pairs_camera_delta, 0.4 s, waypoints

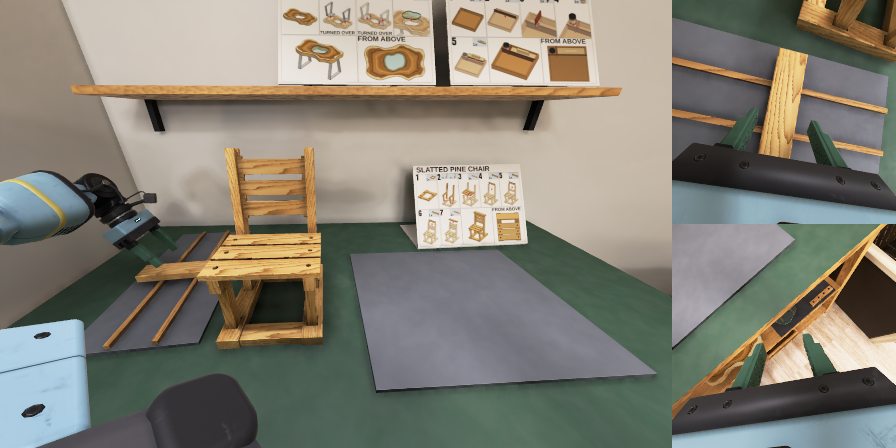R 375 257 122, 25 51 82, 89 21 -41, 52. L -470 83 617, 50 75 43, 12 43 -89, 69. Base. Head 43 26. Camera 435, 0 -90 -44

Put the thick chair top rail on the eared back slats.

L: position x=+2 y=+50 z=+25 rotation rx=+0.4 ry=-0.6 rz=-0.6 | base forward=+0 left=+0 turn_left=+0.0 | head pan=-0.1 tilt=+0.0
